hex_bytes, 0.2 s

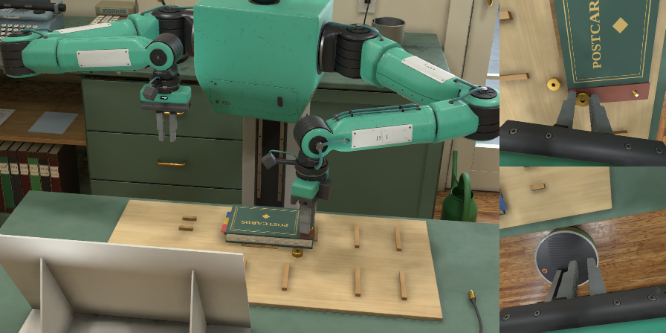R -183 762 1648, 0 100 1, -99 0 11, 15. L 139 858 1410, -1 100 0, 38 0 92, 21. Base. Camera 915, 1 45 89, 100 -2 0

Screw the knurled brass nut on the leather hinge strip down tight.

800800800800800800DCB7FA8017FF8077FAD9AFFF800800800
